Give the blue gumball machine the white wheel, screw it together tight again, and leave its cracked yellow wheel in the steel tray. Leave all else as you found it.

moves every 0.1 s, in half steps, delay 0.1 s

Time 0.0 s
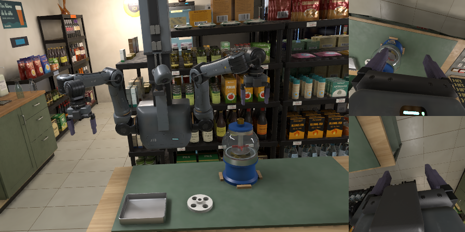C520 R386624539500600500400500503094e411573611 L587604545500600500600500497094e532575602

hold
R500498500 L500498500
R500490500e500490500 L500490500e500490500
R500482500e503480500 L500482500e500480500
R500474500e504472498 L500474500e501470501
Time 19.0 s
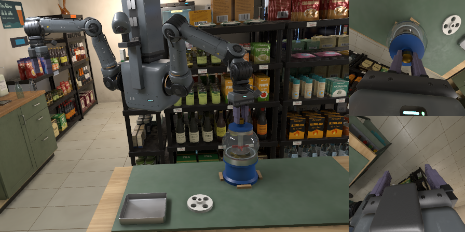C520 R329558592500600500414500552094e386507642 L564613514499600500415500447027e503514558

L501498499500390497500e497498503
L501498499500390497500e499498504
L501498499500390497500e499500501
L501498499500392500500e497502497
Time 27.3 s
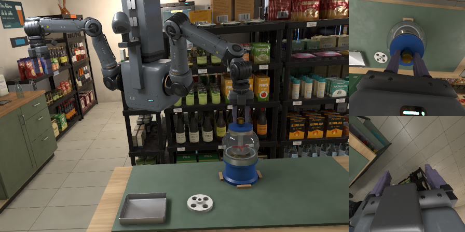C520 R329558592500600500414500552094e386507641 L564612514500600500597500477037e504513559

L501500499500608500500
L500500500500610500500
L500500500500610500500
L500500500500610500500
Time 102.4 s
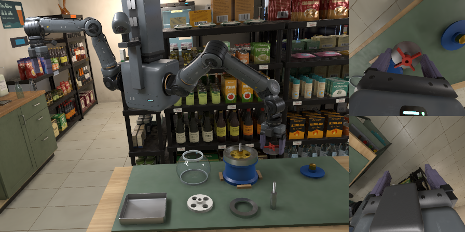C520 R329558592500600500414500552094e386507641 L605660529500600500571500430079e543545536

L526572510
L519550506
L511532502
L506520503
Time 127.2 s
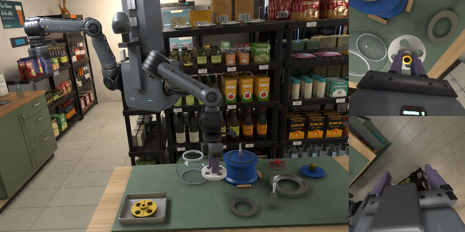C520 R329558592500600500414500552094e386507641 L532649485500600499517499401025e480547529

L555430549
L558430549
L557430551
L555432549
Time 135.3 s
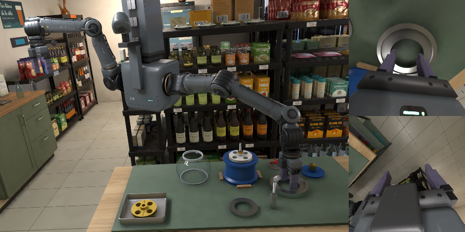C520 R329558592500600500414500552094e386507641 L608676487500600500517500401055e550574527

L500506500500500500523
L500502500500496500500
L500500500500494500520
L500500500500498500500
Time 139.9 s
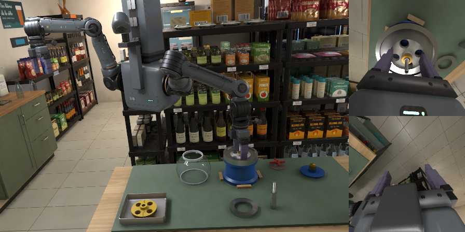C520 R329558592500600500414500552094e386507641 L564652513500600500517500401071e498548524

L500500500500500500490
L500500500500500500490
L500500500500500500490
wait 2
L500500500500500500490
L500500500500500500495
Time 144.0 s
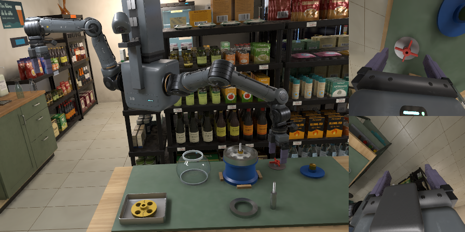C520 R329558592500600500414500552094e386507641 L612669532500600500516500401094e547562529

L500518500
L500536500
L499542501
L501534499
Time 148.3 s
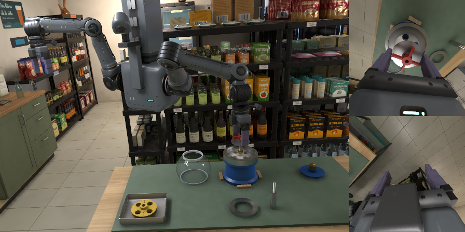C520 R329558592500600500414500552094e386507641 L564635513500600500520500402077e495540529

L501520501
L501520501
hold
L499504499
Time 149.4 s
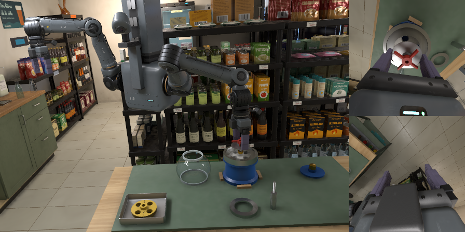C520 R329558592500600500414500552094e386507641 L564640513500600500521500402074e496542528

L500514500
L499520499
L499520499
L499516499
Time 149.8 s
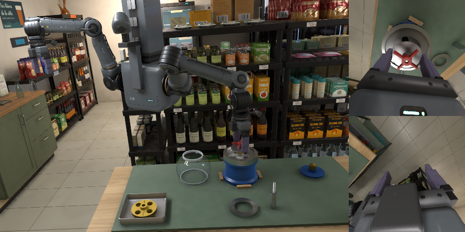C520 R329558592500600500414500552094e386507641 L564644513500600501521500402074e496544526

L499512499
L499506499
L499504499500502500521
hold
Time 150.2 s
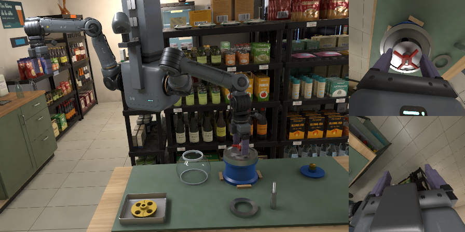C520 R329558592500600500414500552094e386507641 L564646513500600501520500402074e497545526

hold
L500502500
hold
hold
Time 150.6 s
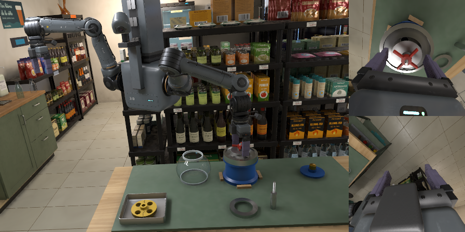C520 R329558592500600500414500552094e386507641 L564646513500600500520500402094e497546526

L500500500
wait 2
L500480500
L500456500
L499432499
L494418500500500500460
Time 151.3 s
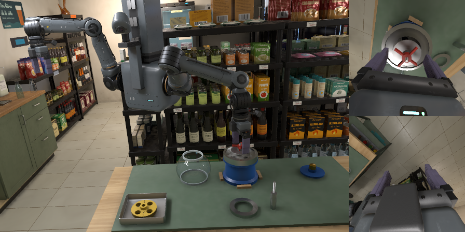C520 R329558592500600500414500552094e386507641 L564639513500600500520500402094e495541529

L476426502500498500460
L455446504499500501460
L435476505e443482532
L422506507500500500460e433496525
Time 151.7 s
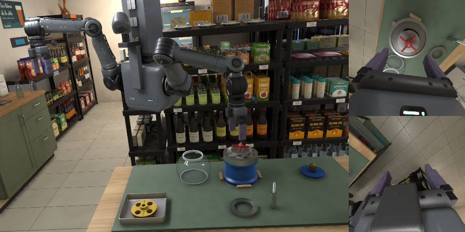C520 R329558592500600500414500552094e386507641 L559626514500600500520500402090e489535534

L413530509501500501473
L408544507
L405548507
L405548507
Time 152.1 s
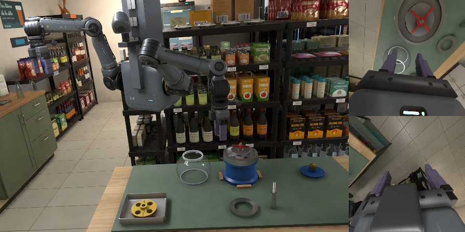C520 R329558592500600500414500552094e387507641 L537632515500600500520500402049e468539540

L408546507
L415544508500500500500
L434534506
L453524503
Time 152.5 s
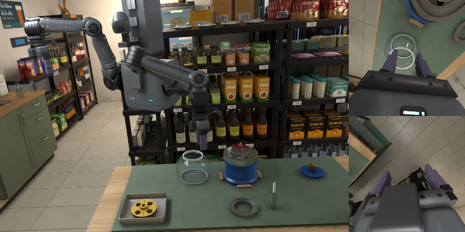C520 R329558592500600500414500552094e387507641 L520641517500600500520500402049e457544545

L470514502
L482508502
L490506499
L493504499
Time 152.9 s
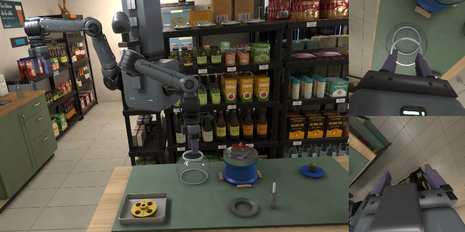C520 R329558592500600500414500552094e387507641 L512645517500600500520500402049e451547548

hold
hold
hold
L503514500
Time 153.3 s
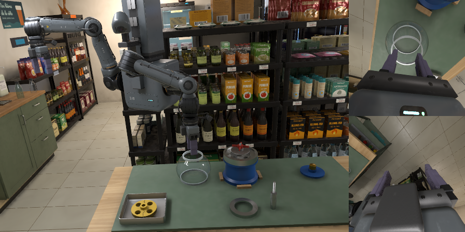C520 R329558592500600500414500552094e387507641 L511645517500600500520500402049e451547549

L501528501
L500530500e501512490
L500524500e503508491
L500516500
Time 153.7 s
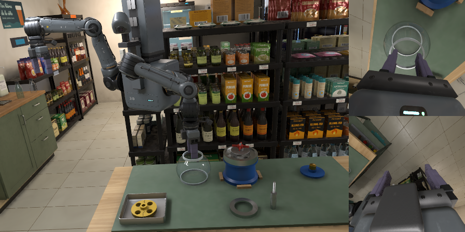C520 R329559592500600500414500552094e386507641 L512651517500600500520500402049e451549547

L500512500
L500508500
L500506500500498500522
L500502500500496500500
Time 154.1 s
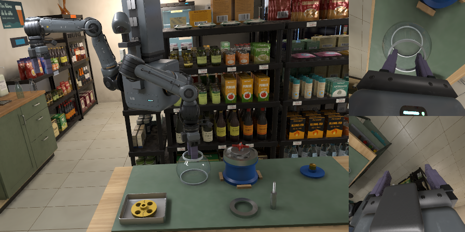C520 R329558592500600500414500552094e386507641 L512653517500600500520500402049e451551545

L500500500500494500519
L499500499500498500500
L499500499500504500500
L500500500500506500500
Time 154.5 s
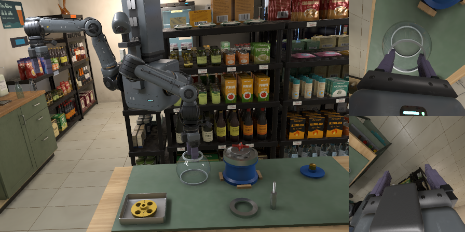C520 R329558592500600500414500552094e386507641 L511653517500600500522500402062e451551545

hold
hold
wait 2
L503480500
L503456500
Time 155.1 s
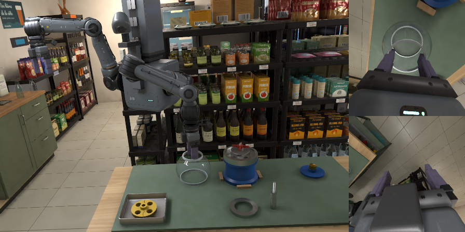C520 R329558592500600500414500552094e386507641 L511653517500600500520501402062e451550545

L501428499
L501408499
L506400500e504444548
L511402500e513446542
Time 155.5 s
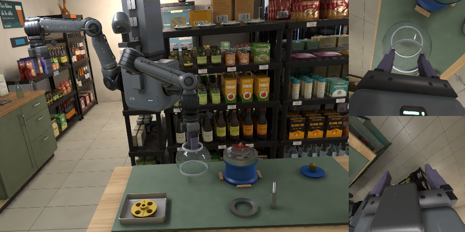C520 R329558592500600500414500552094e386507641 L512639517500600500520500402062e451543551

L528412496e522454526
L544422494e534460510
L558428494e545460499
L569432494
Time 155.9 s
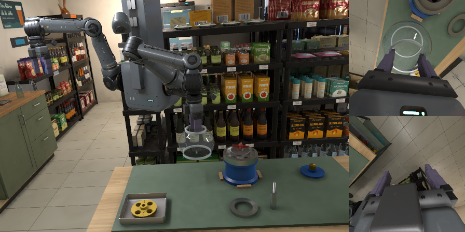C520 R329558592500600500414500552094e386507642 L518619517500600500520500402062e456533558

L580442493
L590452494
L595456493
L596456491
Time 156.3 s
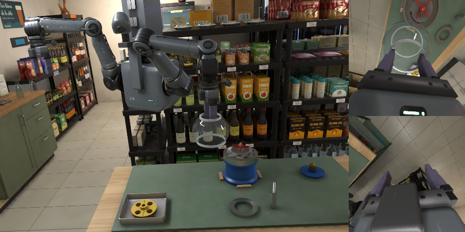C520 R329558592500600500414500552094e386507641 L535606516500600500520500402062e470525554

L590464491
L583478493
L572508493
L558536494
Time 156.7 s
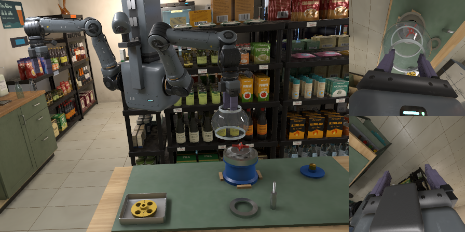C520 R329558592500600500414500552094e386507641 L557599514499600500520501402062e491522548

L535564497
L516576498
L503568500
L500550500
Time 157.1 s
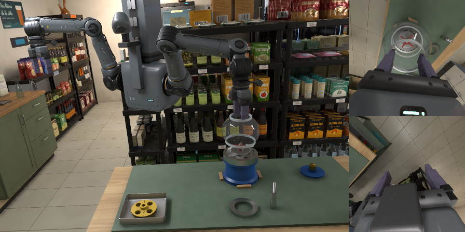C520 R329558592500600500414500552094e386507641 L564613513499600500520500402062e494528539

L497532500
L500518500
L500510500
L500506500
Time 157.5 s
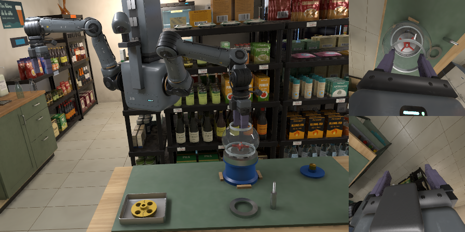C520 R329558592500600500414500552094e386507641 L564620513500600500520500402062e494531537

hold
hold
hold
L500506500
L500514500
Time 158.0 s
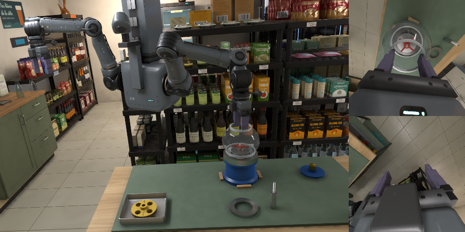C520 R329558592500600500414500552094e386507641 L564621513500600500520500402062e494531537

L500516500
L500510500
L500506500
L500504500
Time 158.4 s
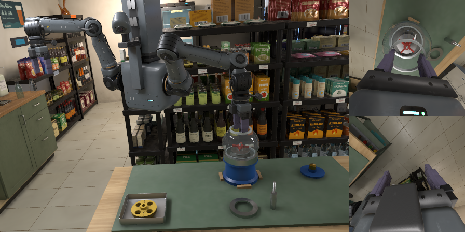C520 R329558592500600500414500552094e386507641 L564624513500600500520500402062e494532535

hold
L501500499499500499490
L501500499499500499490
L500500500500500500490
hold
L500500500
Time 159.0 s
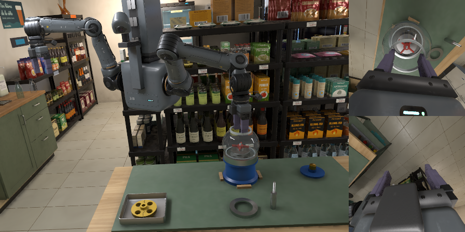C520 R329558592500600500414500552094e386507641 L564624513500600500520500402062e495533535

L501500501500500500494
hold
L500500500
hold
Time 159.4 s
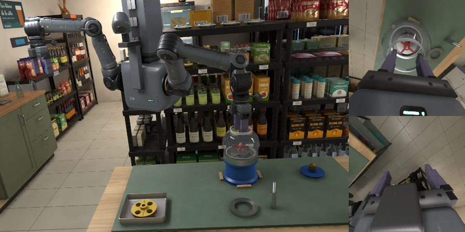C520 R329558592500600500414500552094e386507641 L564624513500600500520500402052e495533535

hold
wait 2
L501500501
L502500504500500500517
L502500504500496500500e500494506
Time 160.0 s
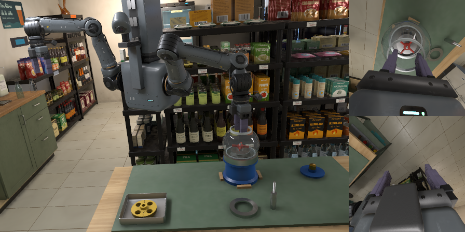C520 R329558592500600500414500552094e386507641 L564624514500600500520500402048e495533535

L501500501499494499500
L500500500500498500500
L499500501500504500500
hold
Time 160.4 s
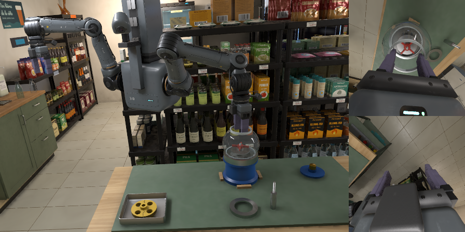C520 R329558592500600500414500552094e386507641 L564624514500600500522500402061e495532536

L500500500
hold
hold
hold
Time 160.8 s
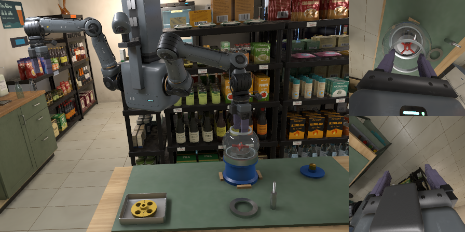C520 R329558592500600500414500552094e386507641 L564624514500600500521500402062e495532536

hold
L499498499
hold
L498498496
hold
L500500497
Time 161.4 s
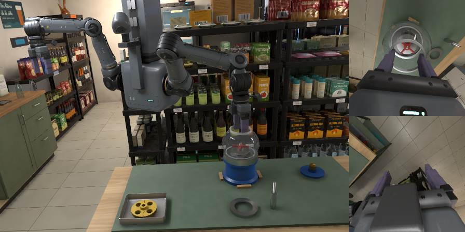C520 R329558592500600500414500552094e386507641 L564624513500600500521500402062e494532536

L501500499500502500490
L500500500
hold
hold
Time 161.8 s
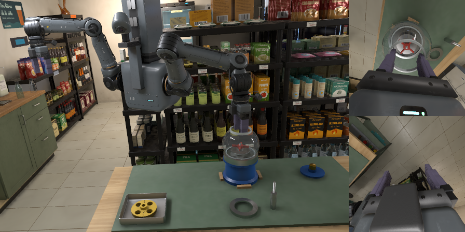C520 R329558592500600500414500552094e386507641 L564624513500600500520500402052e494532536

hold
hold
L500480500
L501458499500498500481
L503438491500490500500
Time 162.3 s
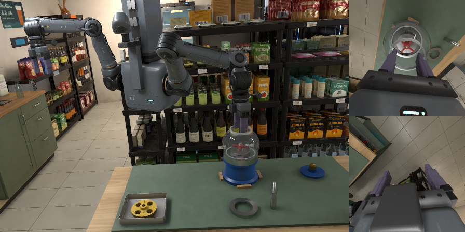C520 R329558592500600500414500552094e386507641 L564621513500600500520500402052e494531537

L506432481500484500500
L514444459500482500500
L519470439500482500500
L524502424500480500500
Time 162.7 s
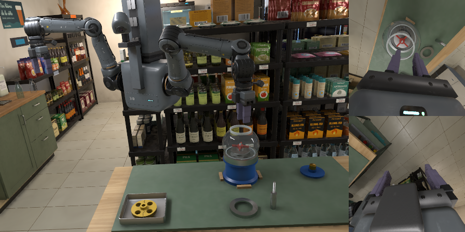C520 R329558592500600500414500552094e386507641 L566608507500600500531500405033e497525542

L528528414500480500500
L530538410500482500500
L530542410500482500500
L527552418499480499500
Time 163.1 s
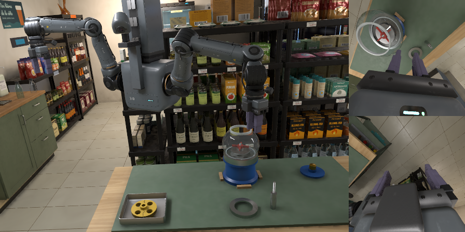C520 R329558592500600500414500552094e386507641 L573615485500600501546501411033e516531537

L525562427497480500500
L522572433497482500500
L522580436499482499500
L519582439500480500500
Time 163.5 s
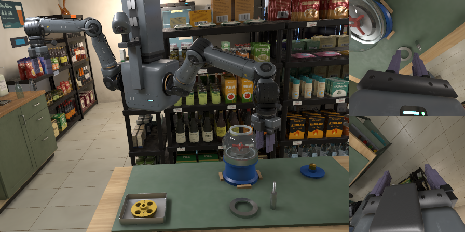C520 R329558592500600500414500552094e386507641 L578628472500600500557500418033e526539532

L519578441500480500500
L517562453499482499500
L512546467499482499500
L508530480
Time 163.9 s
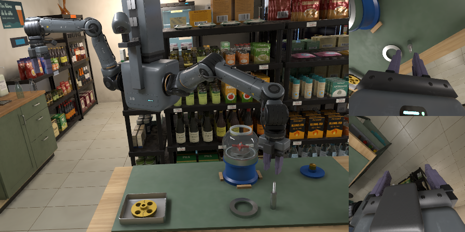C520 R329558592500600500414500552094e386507641 L581642460500600501569500428033e537555527

L504518490
L501510493
L501506496
hold
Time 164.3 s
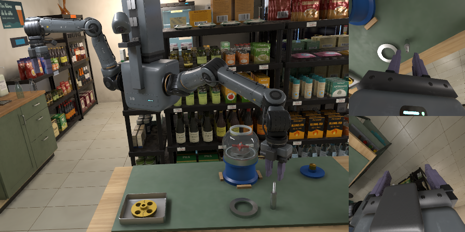C520 R329558592500600500414500552094e386507641 L582646458500600501571500430033e540559526

hold
hold
L500522500
L500546500
L500570500
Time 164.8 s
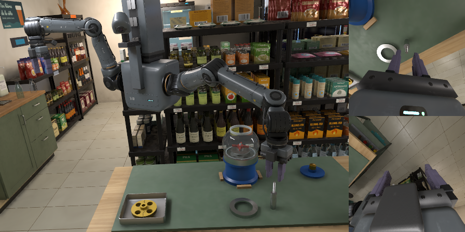C520 R329558592500600500414500552094e386507641 L582648458500600500571500429033e540561526

L501582499499498501500
L500574500
L500552500
L499532499
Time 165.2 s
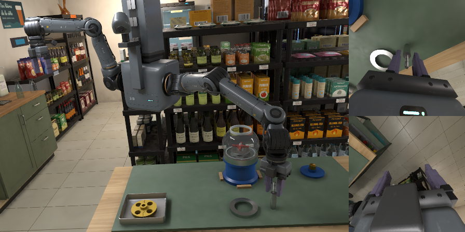C520 R329558592500600500414500552094e386507641 L582665458500600500572500430033e541571523

L500520500
L500512500
L500506500500502500478
L500502500500504500500
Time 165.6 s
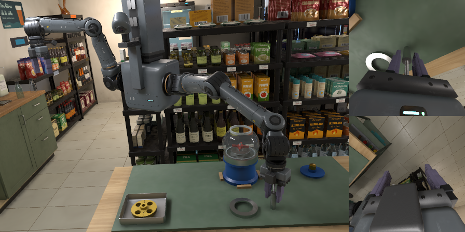C520 R329558592500600500414500552094e386507641 L582669458500600500571500430033e541573523

L500500500500506500500
hold
hold
L500500500
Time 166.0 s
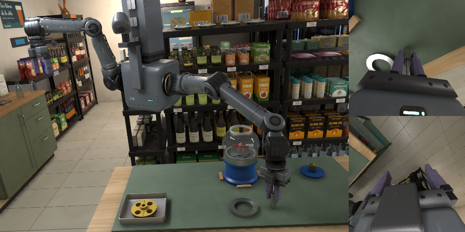C520 R329558592500600500414500552094e386507641 L582670458500600500569500428022e541574523

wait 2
L501480501
L499456504
L496430507499494499500
L493412513500488500500
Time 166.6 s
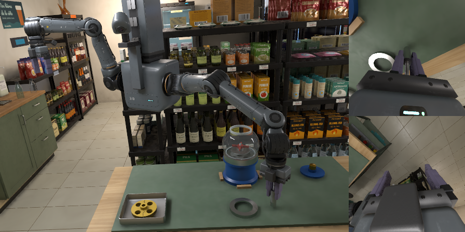C520 R329558592500600500414500552094e386507641 L582665458500600500569500428022e540570523

L490404529500486500500e472422515
L486404544501486499500e461416518
L483406553503486500500
L482408557501484501500
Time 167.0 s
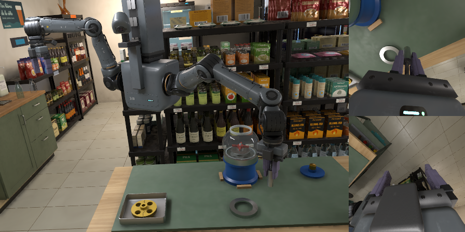C520 R329558592500600500414500552094e386507641 L580645464500600499576499435022e533553526

L482408557500484500500
L481406556501486499500
L481406556503486500500
L481408559501484501500
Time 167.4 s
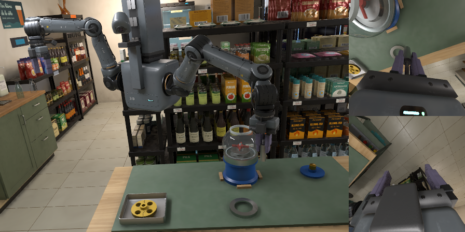C520 R329558592500600500414500552094e386507641 L576623478501600499584499445022e522531538

L479416563501484501500
L477424569503486500500
L474430574503486500500
L473438579501486501500
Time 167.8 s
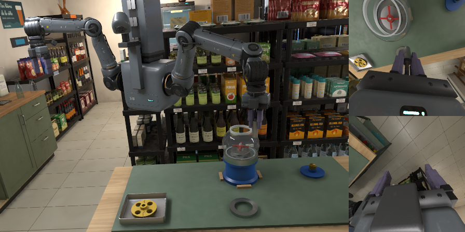C520 R329558592500600500414500552094e386507641 L572607491500600499589500454022e515521547

L473464579500486500500
L474492574501486499500
L479526560503484500500
L487556543501484501500e470512483
